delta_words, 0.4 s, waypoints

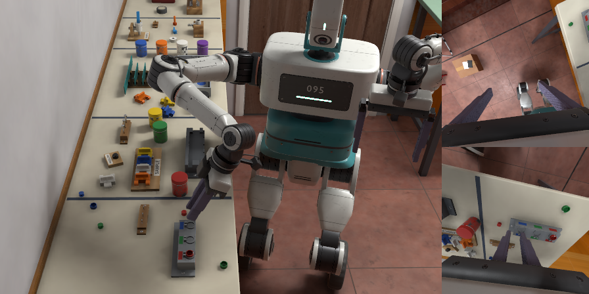R -58 937 949, -43 90 -3, 9 1 -100, 26. L 405 744 963, 0 100 0, -97 0 24, 128. Base. Camera 1008, 1 61 79, 100 -2 0

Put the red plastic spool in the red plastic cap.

R left 4 down 31 away 57 tipnear 2 cw 3 tipleft 14 L right 0 tipaway 0
